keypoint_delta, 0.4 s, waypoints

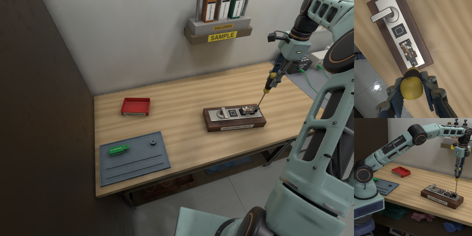R 411 470 592, -5 100 -1, 6 1 100, 31. Base. Head 12 51. Camera 735, 0 78 63, 100 0 0

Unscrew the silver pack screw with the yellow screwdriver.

R501494500503500530495499469 B500500500 E499500
